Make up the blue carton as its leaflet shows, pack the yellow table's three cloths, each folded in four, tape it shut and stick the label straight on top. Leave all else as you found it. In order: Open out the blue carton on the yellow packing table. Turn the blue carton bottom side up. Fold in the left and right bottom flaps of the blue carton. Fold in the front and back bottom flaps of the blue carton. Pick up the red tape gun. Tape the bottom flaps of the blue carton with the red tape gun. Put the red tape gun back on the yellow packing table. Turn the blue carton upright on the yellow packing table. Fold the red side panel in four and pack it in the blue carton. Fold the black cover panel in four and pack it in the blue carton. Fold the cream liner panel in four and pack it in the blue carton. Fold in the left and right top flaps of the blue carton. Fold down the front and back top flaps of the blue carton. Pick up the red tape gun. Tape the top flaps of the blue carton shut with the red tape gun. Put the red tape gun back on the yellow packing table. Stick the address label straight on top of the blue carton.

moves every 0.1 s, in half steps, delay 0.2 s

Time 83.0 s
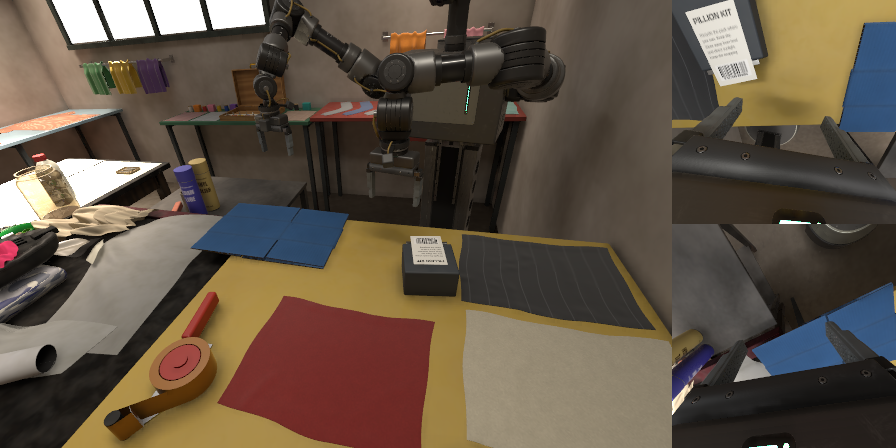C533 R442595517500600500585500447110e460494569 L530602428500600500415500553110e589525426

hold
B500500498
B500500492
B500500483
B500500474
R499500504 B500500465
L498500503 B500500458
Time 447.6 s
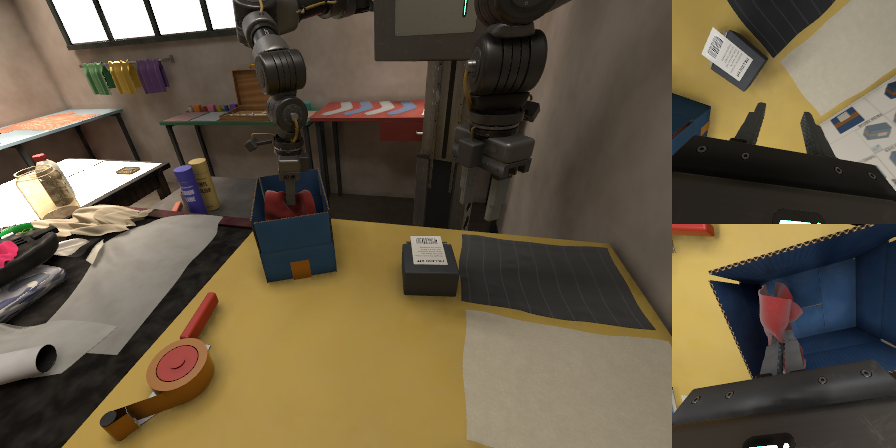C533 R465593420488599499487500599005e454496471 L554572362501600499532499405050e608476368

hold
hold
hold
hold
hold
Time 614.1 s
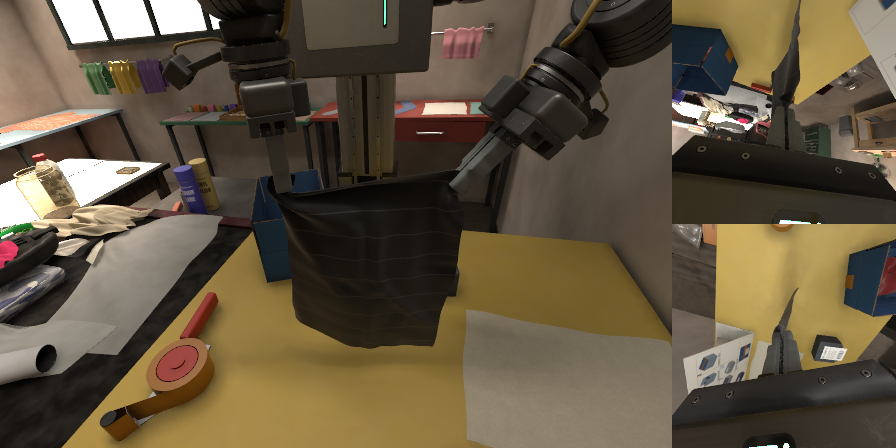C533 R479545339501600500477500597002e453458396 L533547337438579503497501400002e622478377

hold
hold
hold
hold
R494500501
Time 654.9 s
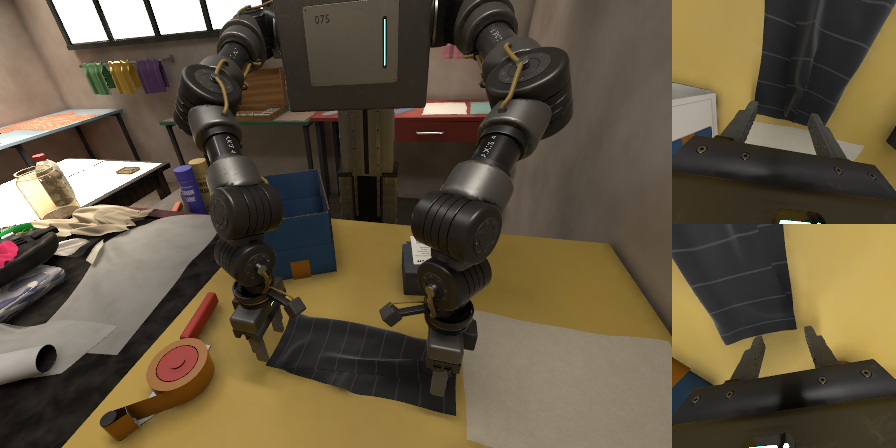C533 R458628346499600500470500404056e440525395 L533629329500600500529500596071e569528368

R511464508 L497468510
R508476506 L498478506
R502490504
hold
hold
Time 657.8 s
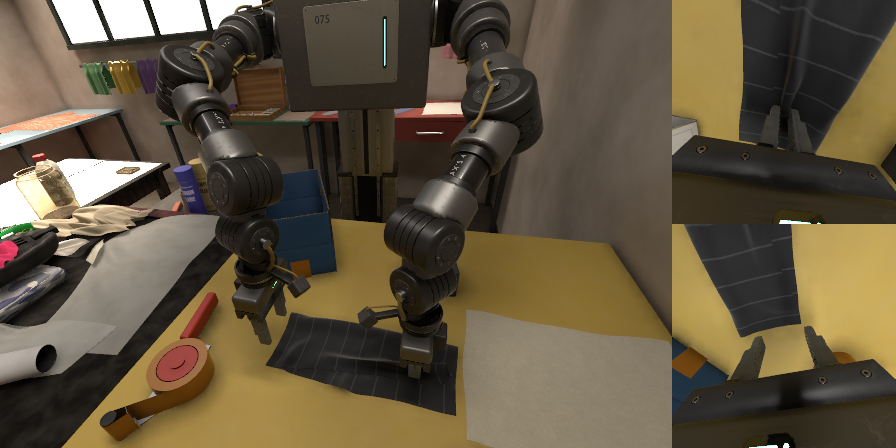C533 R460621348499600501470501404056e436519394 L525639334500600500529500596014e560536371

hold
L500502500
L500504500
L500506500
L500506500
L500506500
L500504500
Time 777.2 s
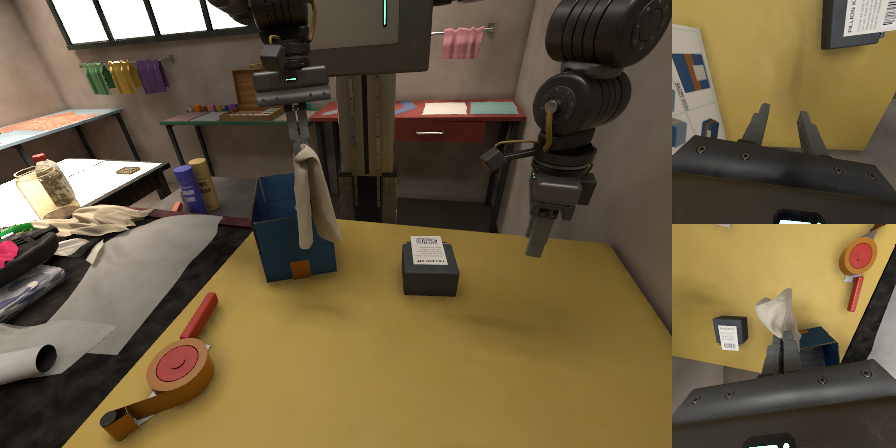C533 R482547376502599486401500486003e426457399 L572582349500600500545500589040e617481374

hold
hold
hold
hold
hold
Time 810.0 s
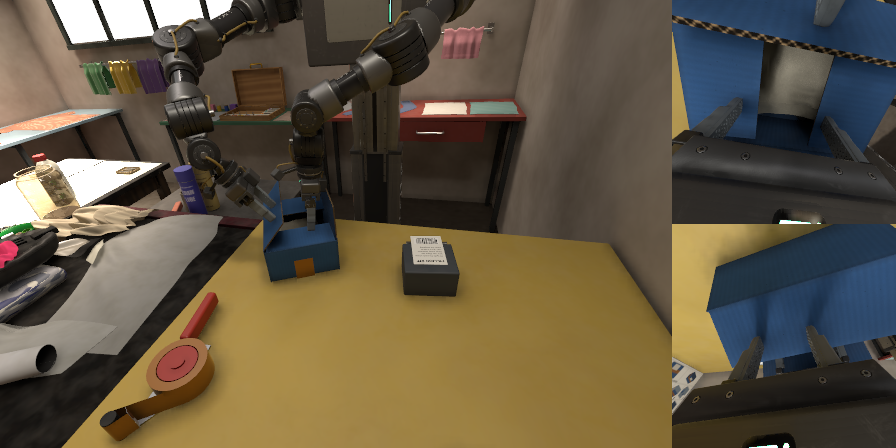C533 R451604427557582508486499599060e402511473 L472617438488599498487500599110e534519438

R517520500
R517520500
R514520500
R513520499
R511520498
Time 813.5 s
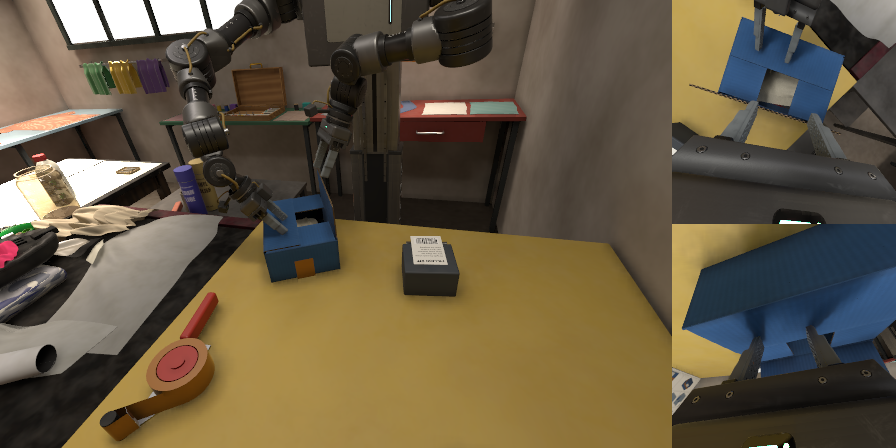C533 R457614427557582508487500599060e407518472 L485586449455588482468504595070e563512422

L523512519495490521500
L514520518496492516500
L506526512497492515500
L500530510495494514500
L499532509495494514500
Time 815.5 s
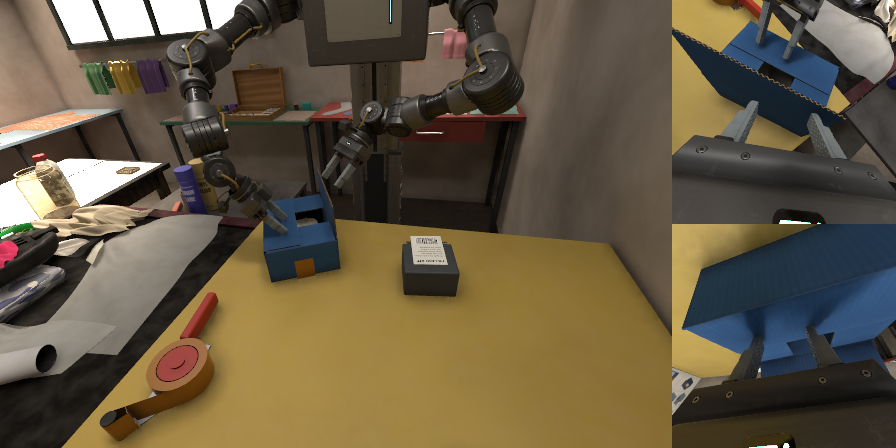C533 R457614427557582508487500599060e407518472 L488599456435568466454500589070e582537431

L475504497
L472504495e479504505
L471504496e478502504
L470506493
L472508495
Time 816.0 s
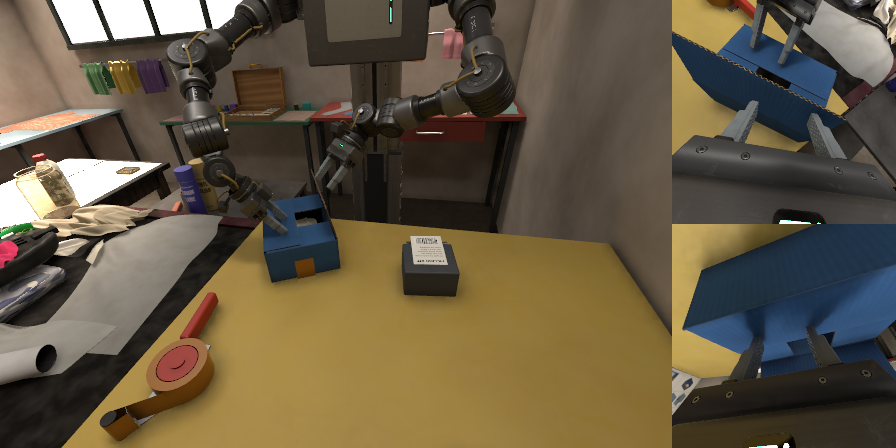C533 R456614427557582508487500599060e408518472 L482599456435568466454500589070e578538432

L473512493
L476514493
R503508502 L476516493
L476518495
L476518495
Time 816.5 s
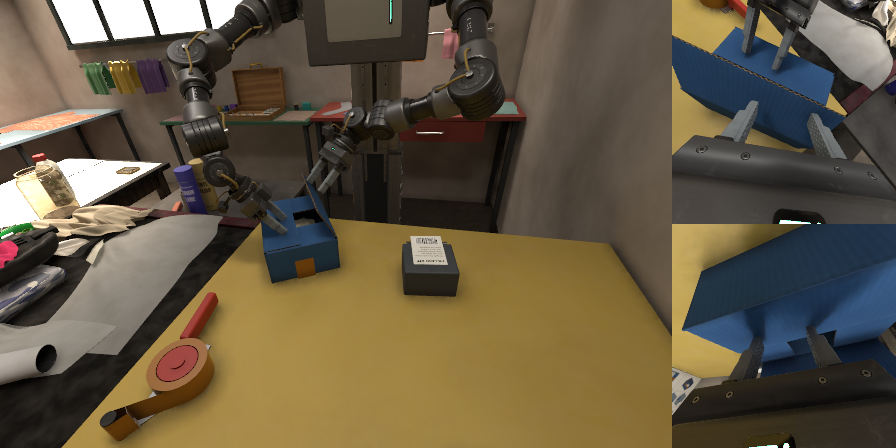C533 R456614427557582507487500599060e407518472 L476601455435568467454499589070e574540434

L485512497
hold
hold
L491508499
L485512497
L482514497
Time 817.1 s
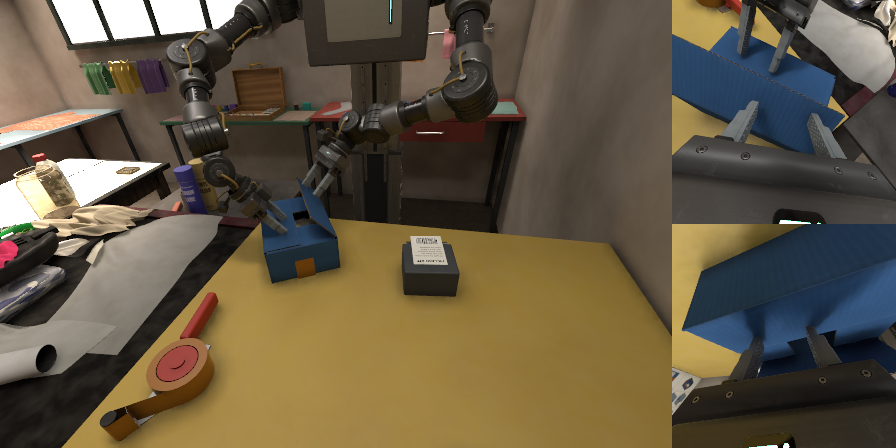C533 R456614427557582507487500599060e407518472 L473603454435568466454499589070e572541435

L481514499e481502506
L482514497e479500505
L482514497
L480512498
L478510496
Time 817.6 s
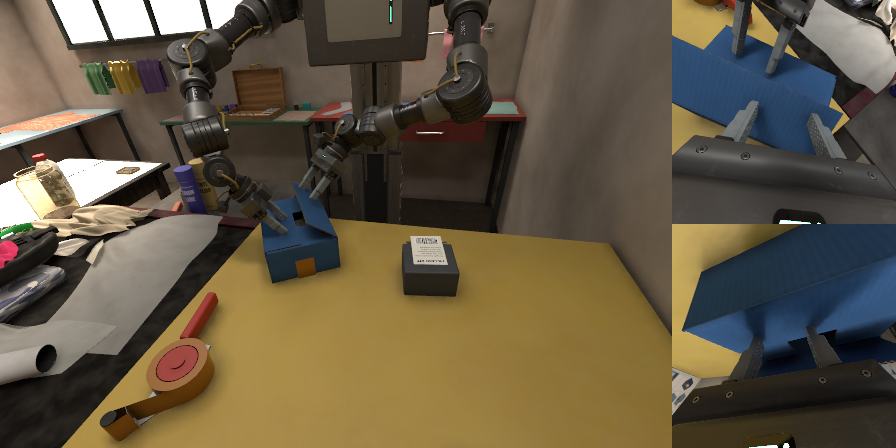C533 R457614427557582508487500599060e407518472 L470606454435568467454500589070e569542436

L476508495
L476508493
L476508493
L479508492
L477506494
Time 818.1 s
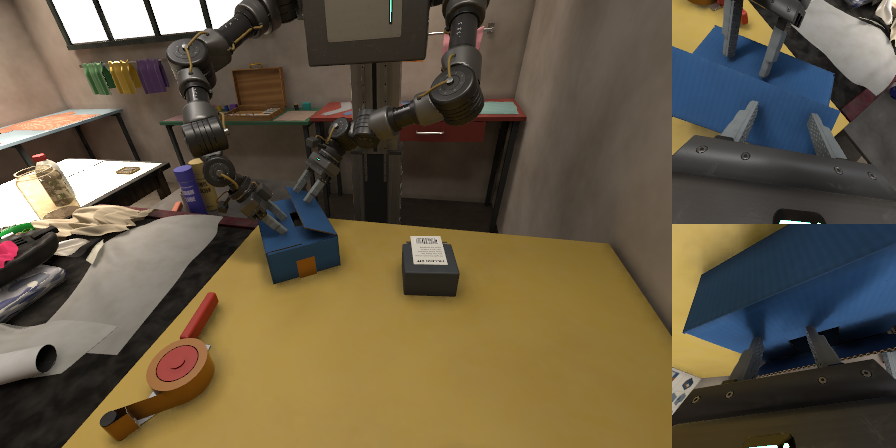C533 R456614427557582507487500599060e407518472 L465607454435568467454499589070e565543438

L476506493
L479510492
L483514493
L485516494
L486516495
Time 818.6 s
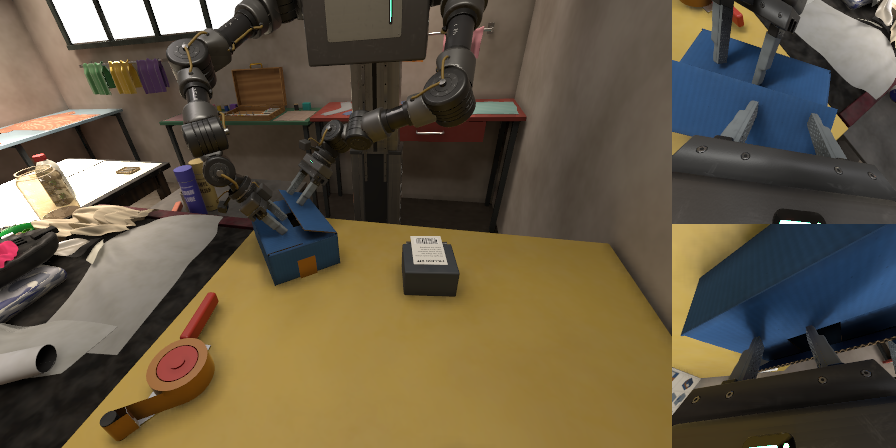C533 R456614427557582508487500599060e407518472 L460609453435568467454499589070e562544440

L490520497
L494520498e487500505
L497516498
hold
hold
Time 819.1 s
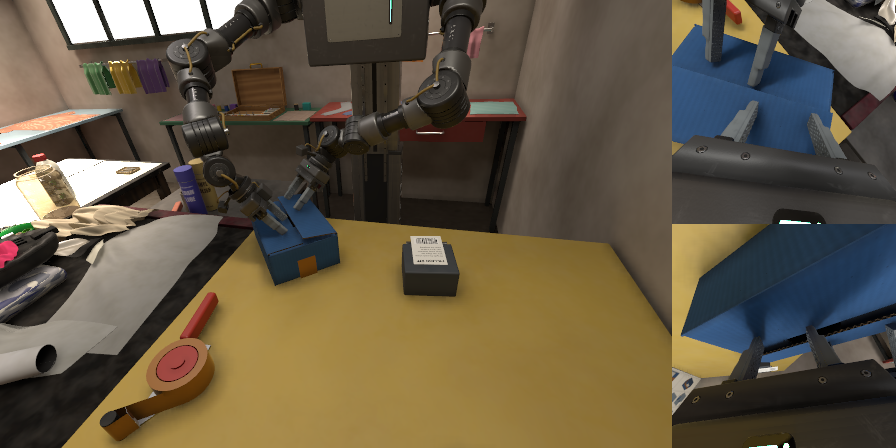C533 R457614427557582507487500599060e407518472 L458612452435568466454500589070e559545441

hold
L500510500
L501516498
R502508501500504500500 L504516498500504500500
R502508501500508500500 L507510497500508500500
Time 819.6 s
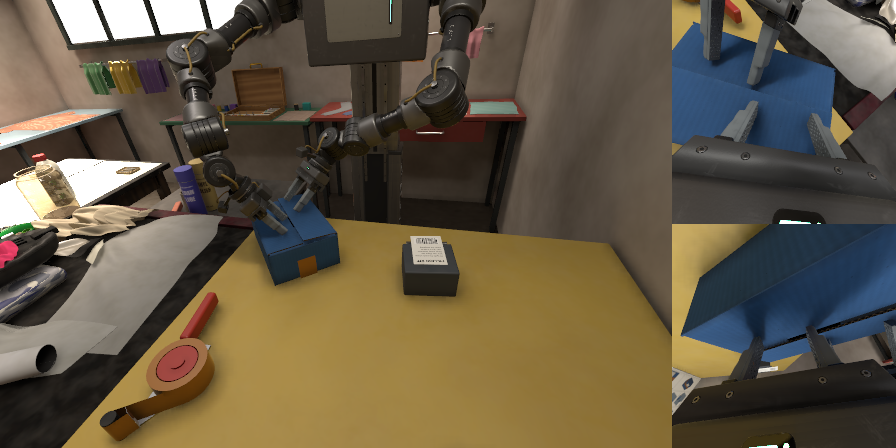C533 R457614427557582507487500599060e407518472 L458613452435568466454500589070e559545442

R502508501500510500500 L510508497501510498500
R502508501502510501500 L511508498501510498500
R502508501500512500500 L512508497501510498500
R502508501500512500500 L512508497501512498500
R502508501500510500500 L511508498501512498500
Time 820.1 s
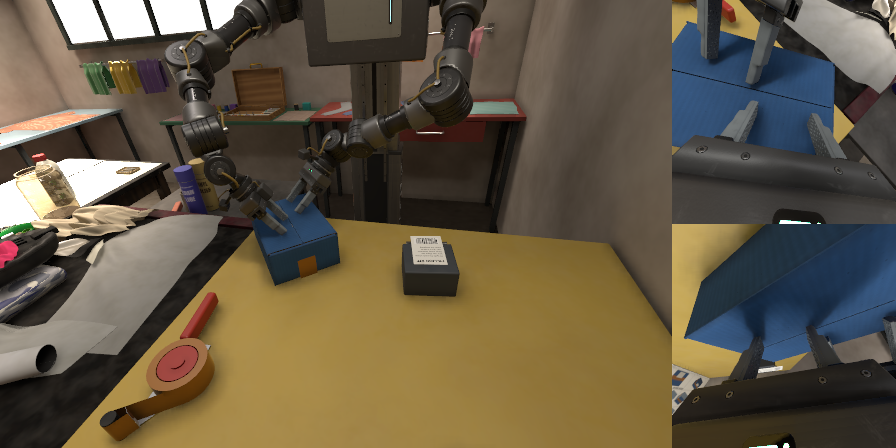C533 R457614427557582503495500600060e405519475 L460614452432568471461500592070e562544440

R502508501500510500500 L511508498501510498500
R502508501500512500500 L512508497501510498500
R502508501500512500500 L511506495500510497500
R502506501500512500500 L511506495501512498500
R502508501500510500500 L511506495501512498500
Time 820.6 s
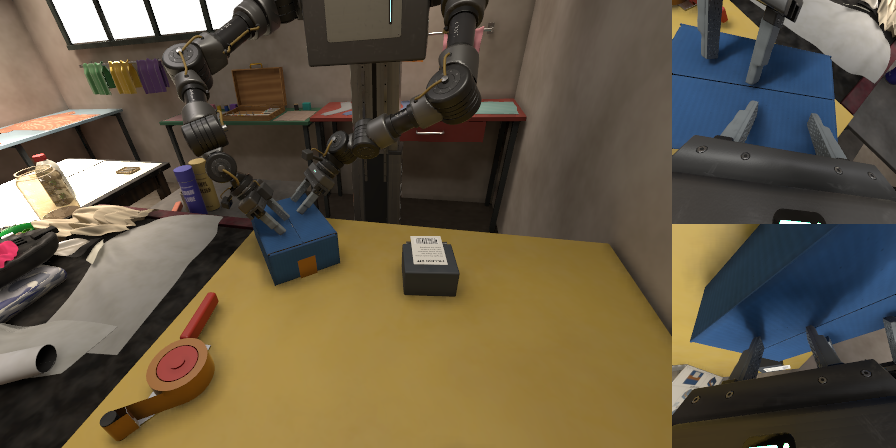C533 R457614427557582497504500600060e402521478 L462614452430568478469500595070e565541437

R502506501500510500500 L511508495500510500500e507486487
R502506501500512500500 L512508497500510500500e505486489
R502508501500512500500 L512508497500512497500e507488490
R500506500500510500500 L511508495500510497500
L507508497501506498500
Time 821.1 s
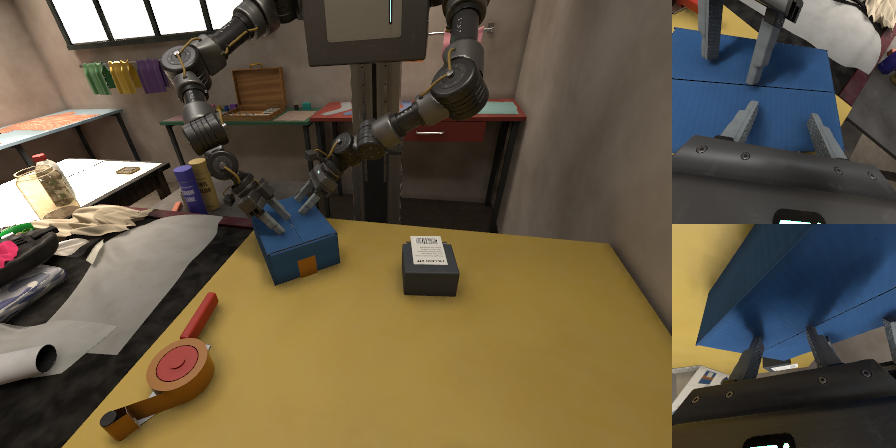C533 R457614427557582492513500599060e399522482 L464614451428567484479500598070e567538434

R500506500500504500500
L503508500500502497500
hold
hold
L496506499500494500500
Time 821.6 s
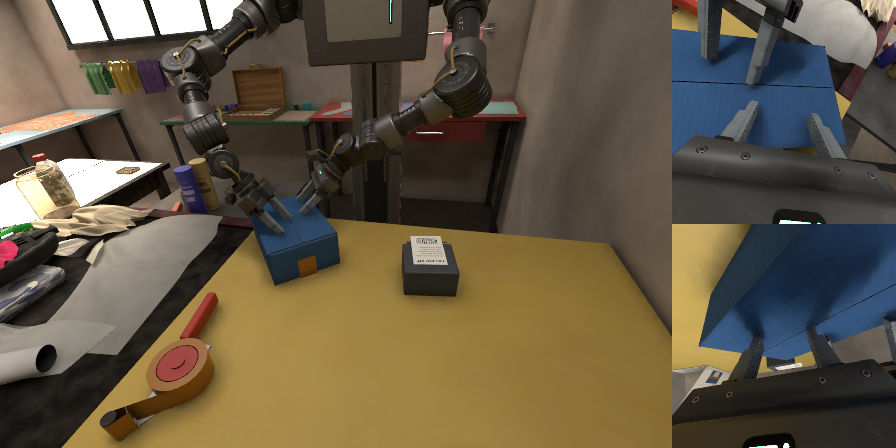C533 R457614427557582490516500599060e398522483 L465614451428568486482500598070e567538434

L490506500500486500500
L486506502500484500500
L486506502500484500500
L486504502500482500500
L486504502500482500500
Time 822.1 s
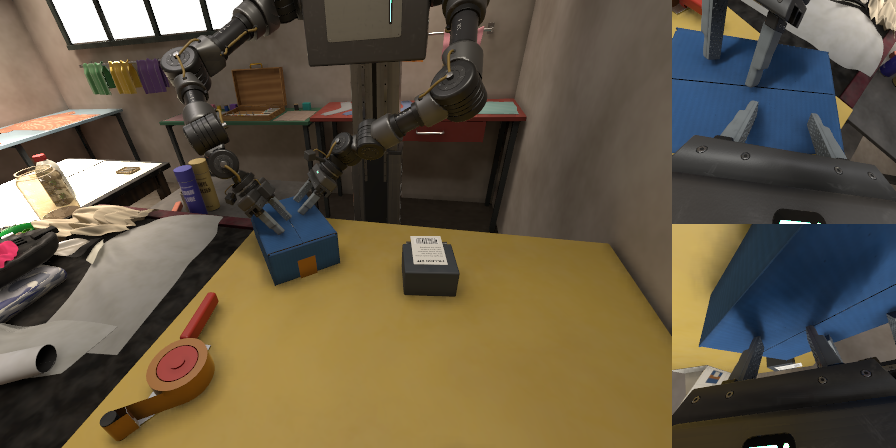C533 R457614427557582490516500599060e398522483 L462614451429567479472500596070e565541436

L486504502500482500500
L485504504500484500500e477512518
L486502502500484500500e476510517
L486502502500484500500
L486504502500484500500
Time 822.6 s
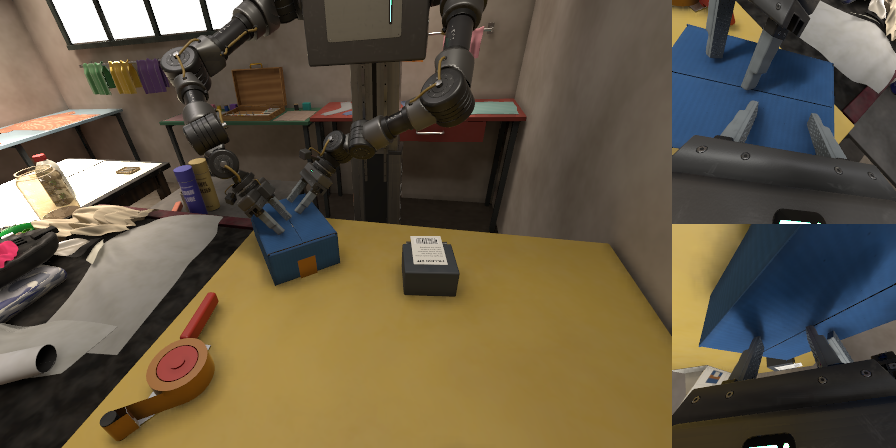C533 R457614427557582490516500599060e398522483 L459614452432566469458500591070e561544441

L486504500499484502500
L484504498499484502500
L485504497500484500500
L485504497500482500500
L485502497499482502500
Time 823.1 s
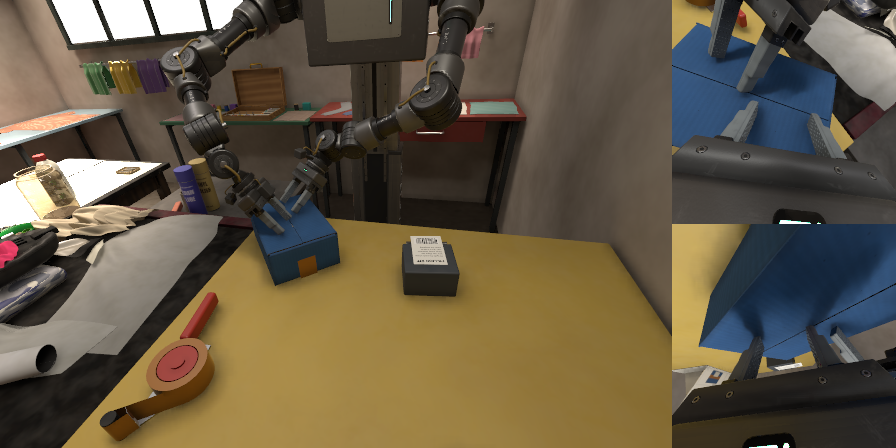C533 R457614427557582490516500599060e398522483 L455614452436565459446500584070e555547446

L486502500499484502500
L486502500499484502500
R499508502502500501500 L485504497500484500500
L487502498500486500500
L491502499500490500500
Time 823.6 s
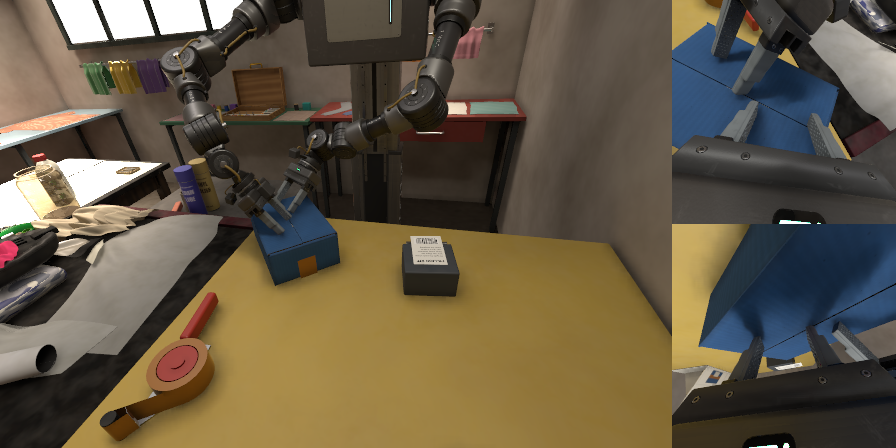C533 R457614427557582491516500599060e398522482 L451614452442564450434500575070e549550452

hold
hold
hold
L501508498
L501514498
hold
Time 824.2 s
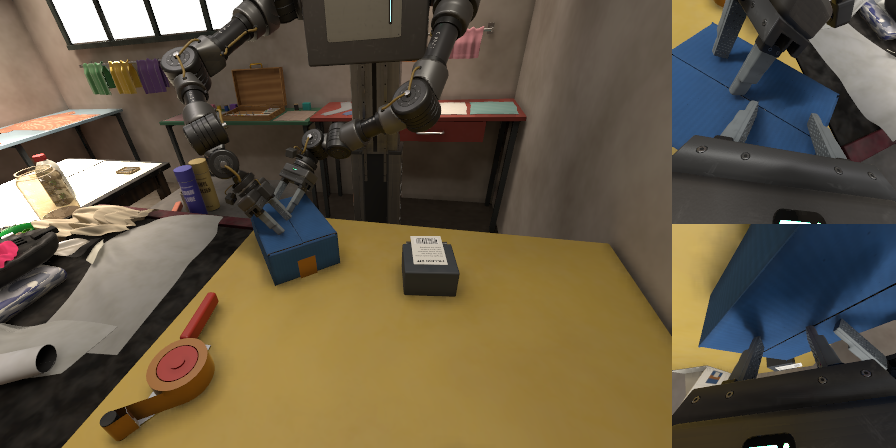C533 R457614427557582491516500599060e398522482 L450613452445564447431500572070e547550454

hold
L501512498
hold
hold
R493492503
R488478503
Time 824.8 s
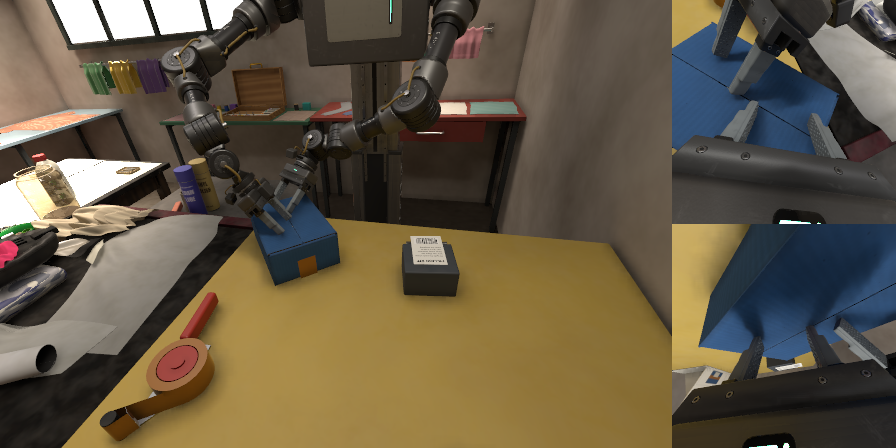C533 R457614427557582491516500599060e398522482 L450614452444563447431500572070e547550454

R482466497
R482466494499498502490e484470498
R479470488494490508500
R474474484488484516500
R474478479485478521500
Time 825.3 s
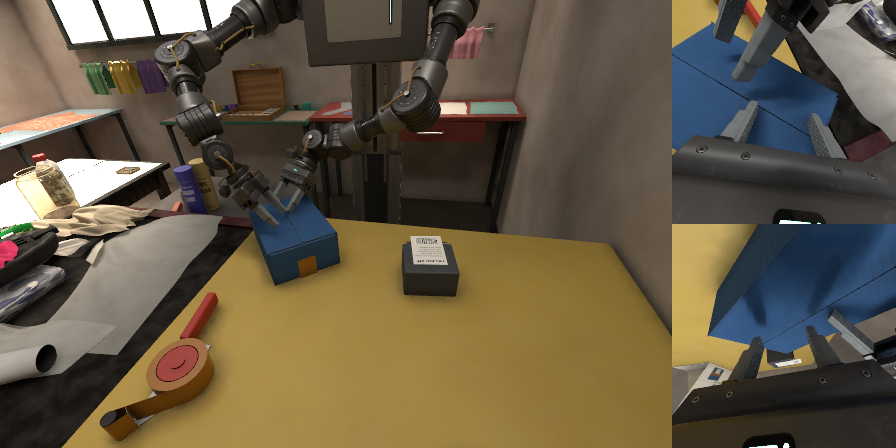C533 R453607427555583491514502599056e395517483 L449614452444563447431500572070e547550454

R472480477484478523500
R474478474484478523500
R471478475484478523500
R471480475484476523500
R471480475484476523500
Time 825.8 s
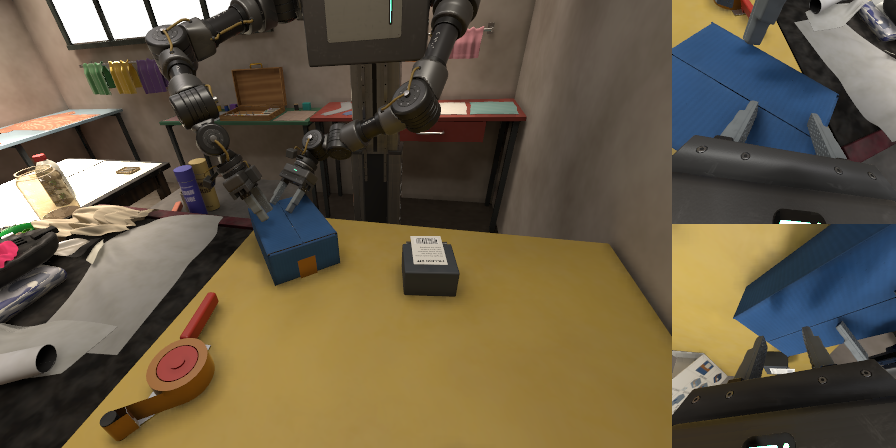C533 R447601421540591487493517598050e395508479 L450614452444563447431500572070e547550454

R473478473484478523500
R473478473484478523500
R471478475484478523500
R471478475484478523500
R471478475485478524500
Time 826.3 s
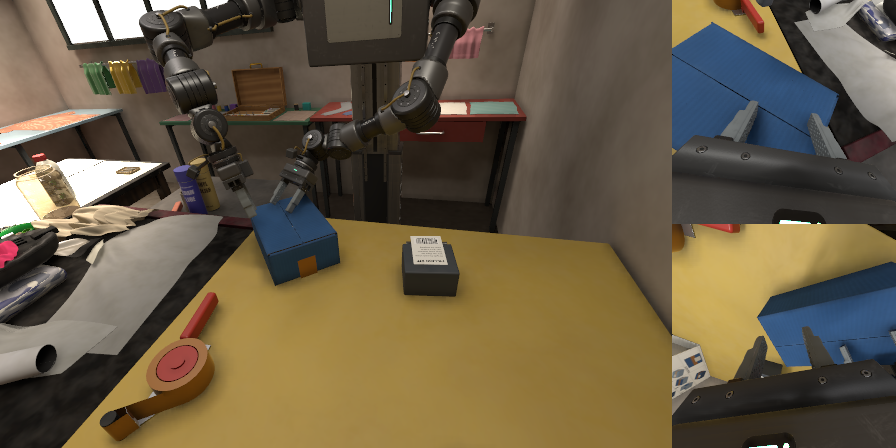C533 R440595415525595480469528591050e395500476 L450614452444563447431500572070e547550454

R473478473485478524500
R472478470484478523500
R474480471484478523495e503472492
R474482467484478523500 L501512498
R477484464485478521500
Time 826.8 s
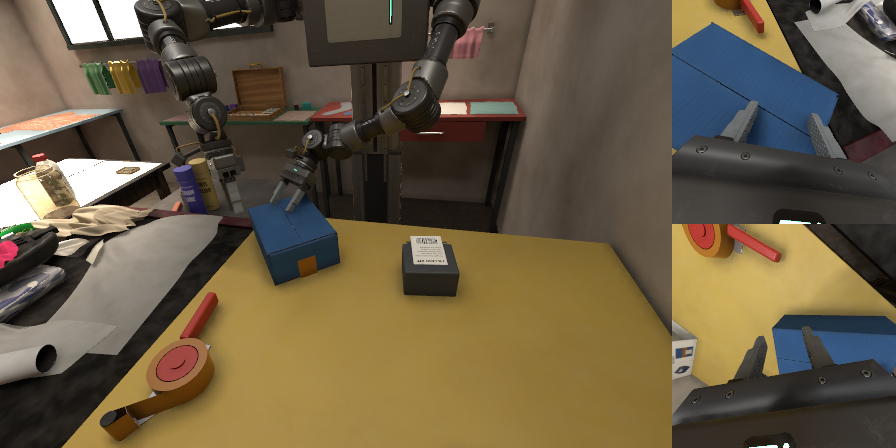C533 R433590408510595470446531578048e396494474 L450614452444563447431500572070e547550454

R476488461485478521500
R475488460484478523500
R475490460484478523500
R478488459482478522500
R476490461484478523500
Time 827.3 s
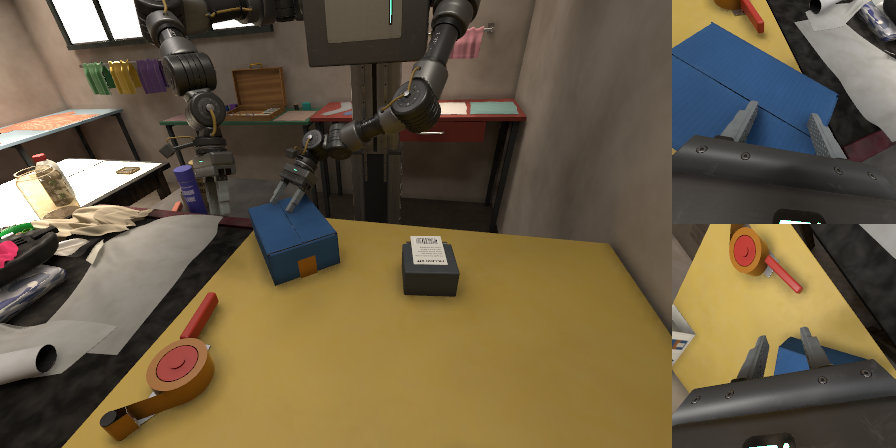C533 R427586398499590457426528561045e398491472 L449614452444563447431500572070e547551454

R478488459484478523500
R478488459484478523500
R478488459482478522500
R478488459482478522500
R478488459484478523500
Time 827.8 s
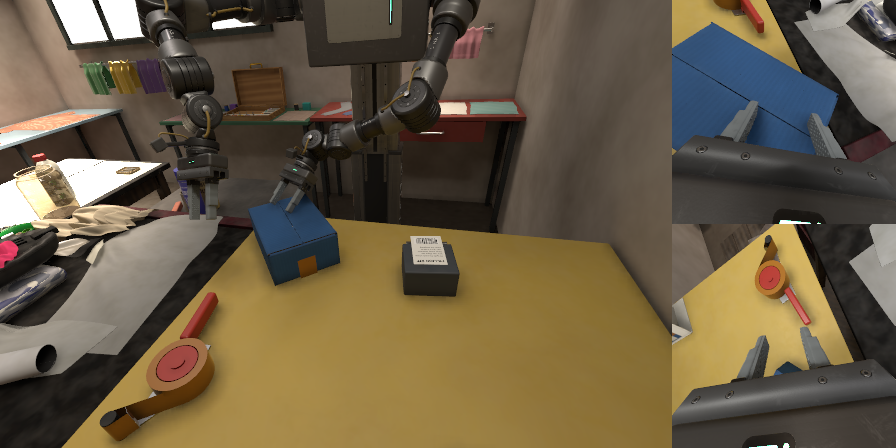C533 R421582388492582443411519541045e399490471 L449614452444563447431500572070e547551454

R480486459484478523500
R480486459484478523500e497512505
R479486460482476522500
R478490465483478520500
R486494475491486513500e497512505
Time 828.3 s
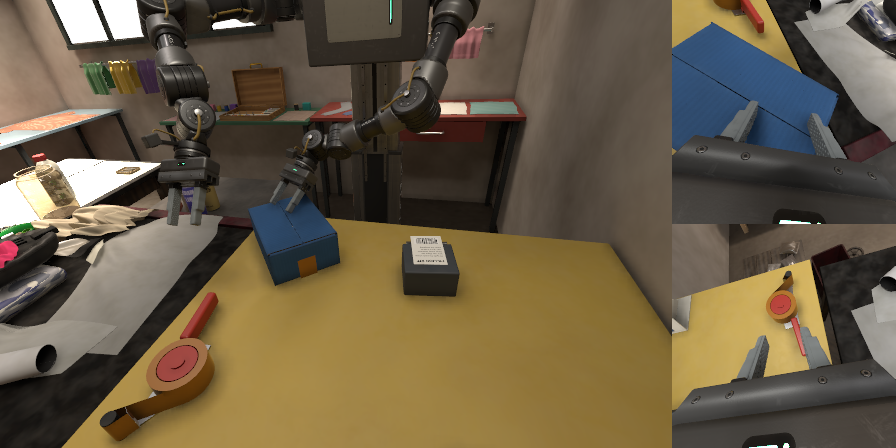C533 R416579378489571430402505520045e399492471 L450614452444563447431500572070e547550454

R495498489497496505500e498510503
hold
hold
hold
R498502499
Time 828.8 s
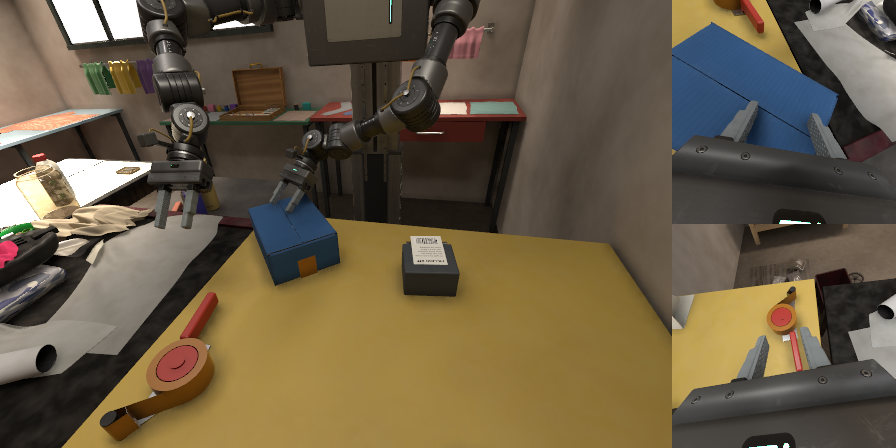C533 R415578375490567426401500514045e398493472 L449614452444563447431500572070e547550454

hold
R497504498
hold
R498504499
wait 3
R500502497
R500506497e500504500 Le502504497
R498512499e500510500 Le502508494
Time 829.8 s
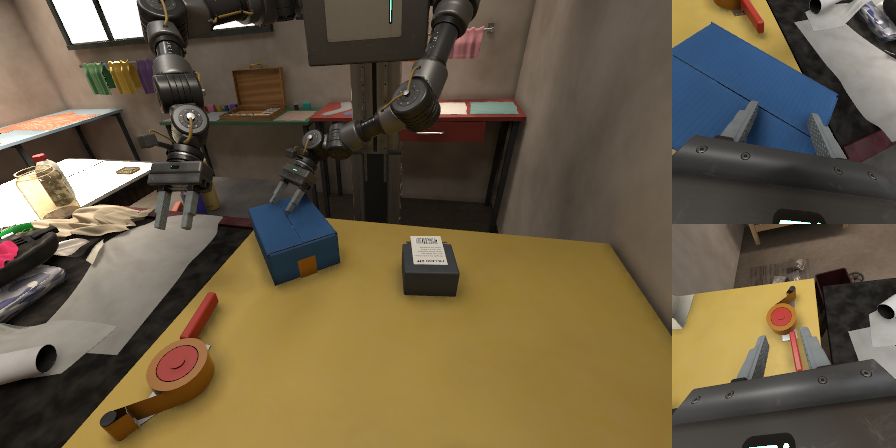C533 R415578375490567427401500514045e398494472 L449614452444563447431500572070e547550454

R498518499e499516502 Le505516493
R498522499e500522500 L502510497e507522493
R500528497e500528500 Le509526491
R498532499e500530500 Le509530491
R498538499e500536500 Le509532491
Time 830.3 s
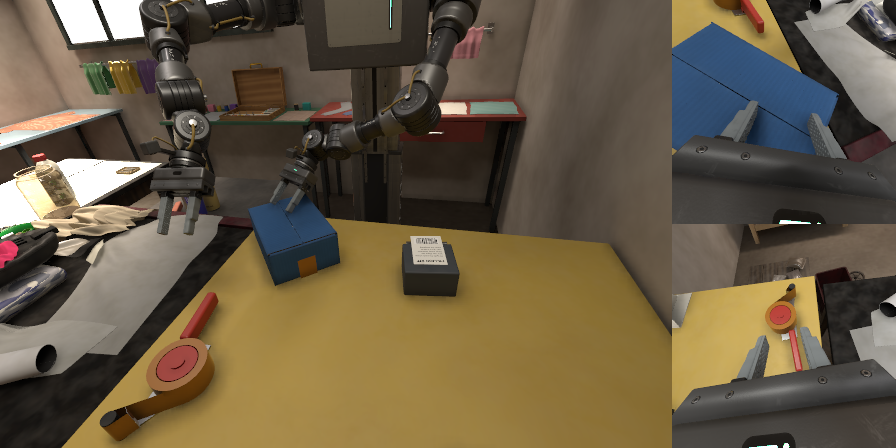C533 R415583375490567427401500514045e398498472 L449614452444563447431500572070e547553452

R498540499e500538500 Le509536491
R498544499e500542500 Le510540493
R500544497e500544500 Le510542493
R501546498e500544500 Le509544494
R500546500e500546500 Le510546497
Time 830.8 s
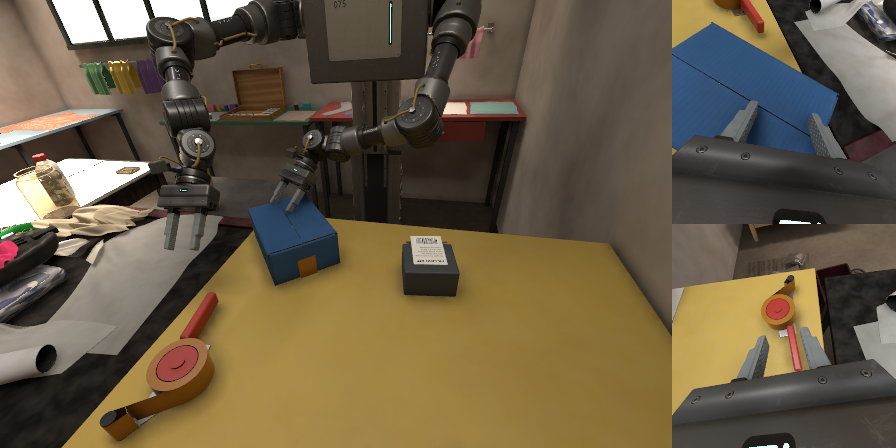C533 R414593375490567427401500514045e398509472 L450614452444564447431500572070e549561449

R498548499e500546500 L501510498e508548499
R498548499e500546500 Le510550500
R500546497e500544500 Le509552501
R498542499e499542502 Le508554503
R498538499e499540502 Le507554505
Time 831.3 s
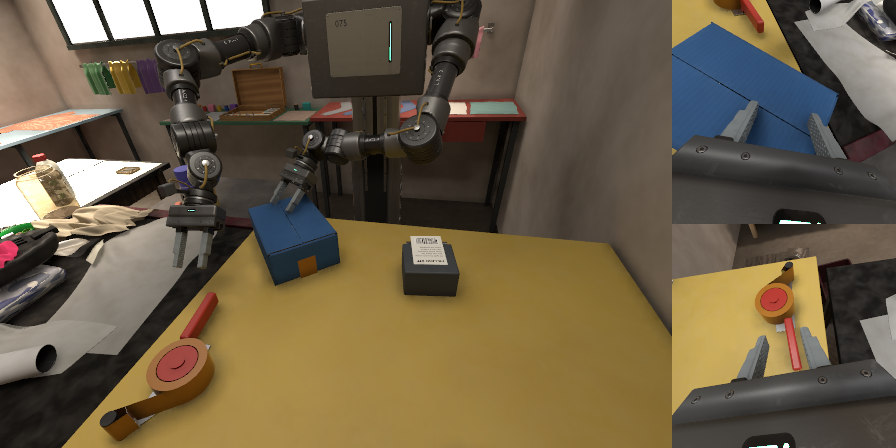C533 R414605375490567427401500514045e399520472 L450614452444564447431500572070e550572448

R500536500e499534502 Le507548507
R500530500e500530500 L501512498e504542508
R500528500e500526500 Le504534508
R498524499e500522500 Le504530508
R500518497e500516500 L500512497e503524507
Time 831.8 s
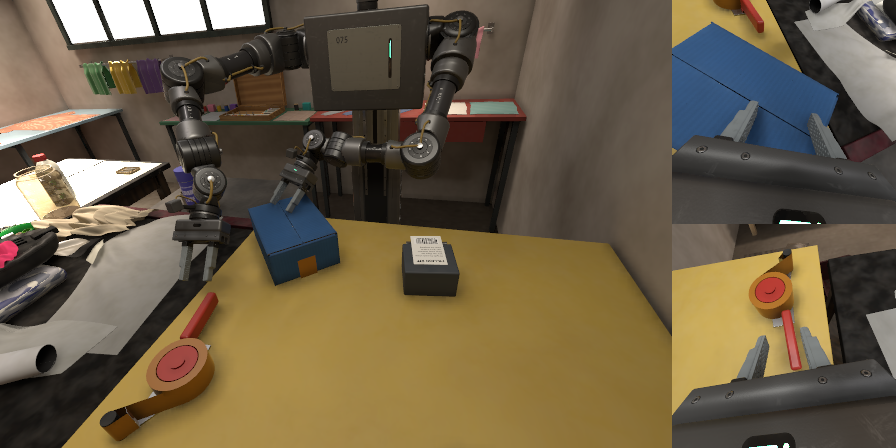C533 R414613375490567427401500514045e398529472 L450614452444563447431500572070e551582448

R501512498 Le504518505
hold
hold
R498504496
R494516478
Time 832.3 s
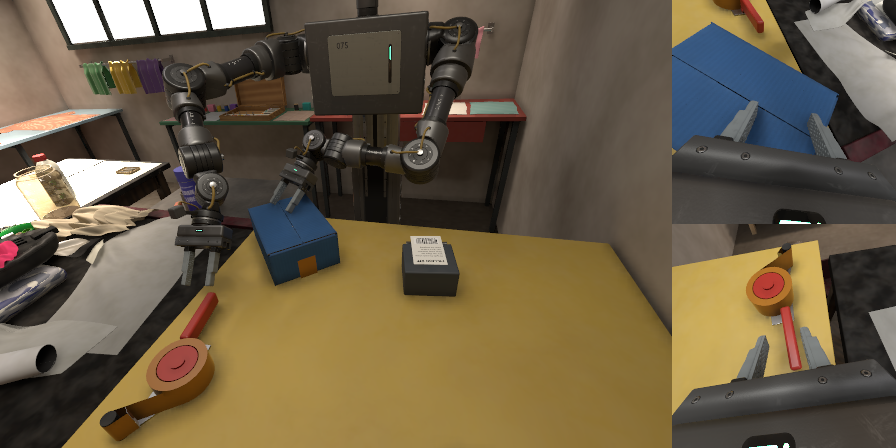C533 R415616375490567426401500514045e399531472 L449614452444563447431500572070e551585449

R490528459
R488536447
R488536445
R485536445
R487534449
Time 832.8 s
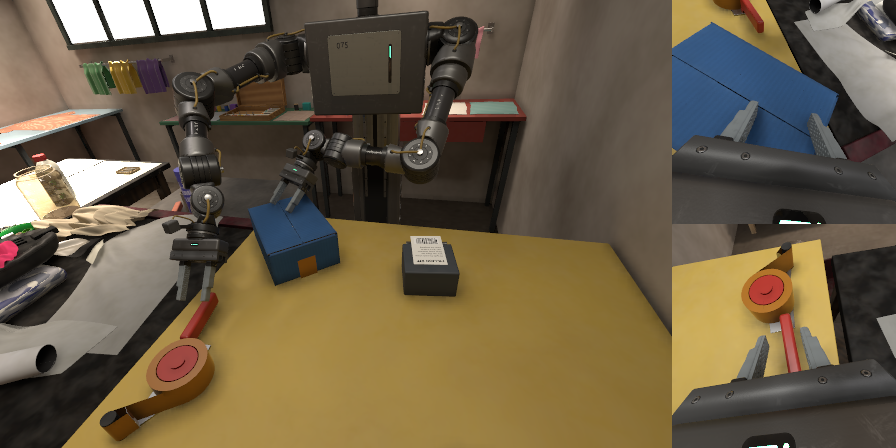C533 R412622365490567427401500514045e407539466 L449614452444564447431500572070e551585449

R491532464
R495530479499500502500
R495530489
R495530489
R498530489
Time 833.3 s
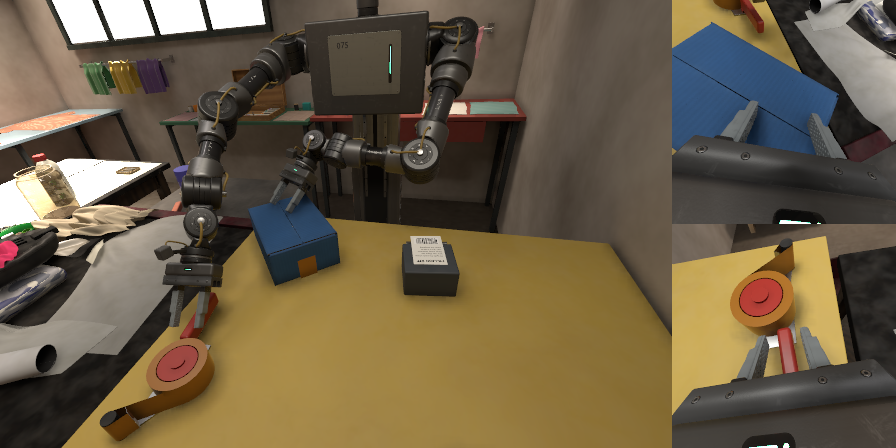C533 R411630357490567426401500514045e420550462 L450614452444563447431500572070e551585449

R499528492
R499518494
hold
hold
R497500500500500500500
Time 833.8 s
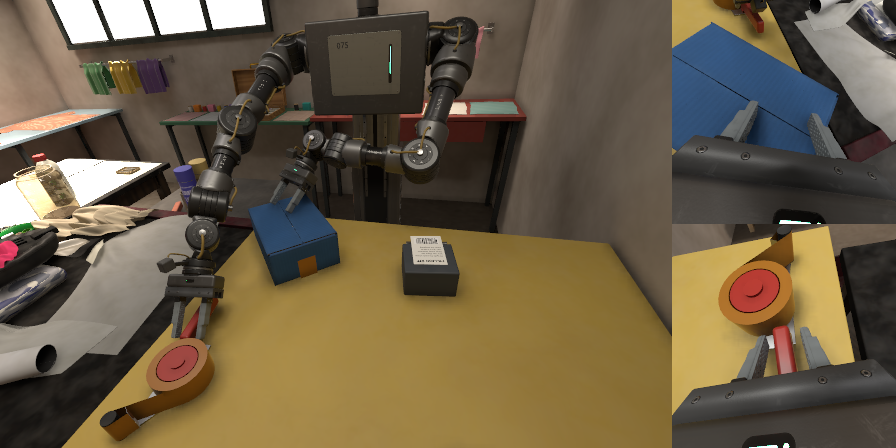C533 R411635356490567426401500514045e429558461 L450614452444563447431500572070e551585449

R498500499
R498502499
R501508498
R498508499
R500508500
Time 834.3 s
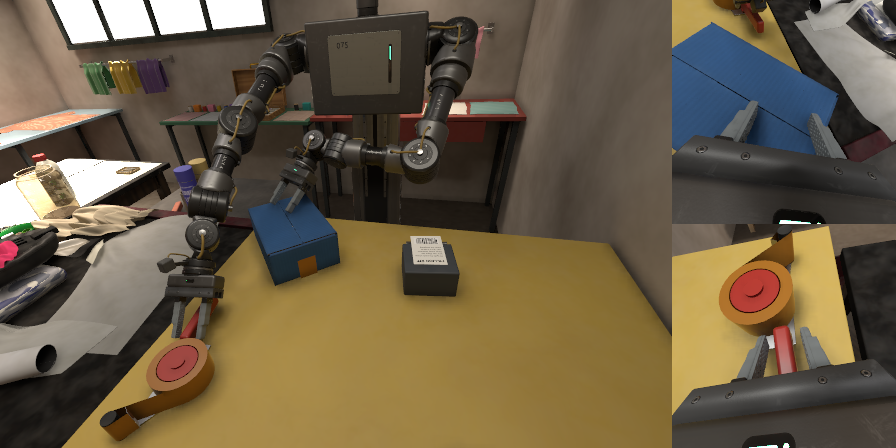C533 R410635356490567426401500514045e430558461 L449614452444563447431500572070e551585449

R498508499
R500510500
R500510500e519516501
R498508499e512512504
R498502499e500500500 L498500499500500500500
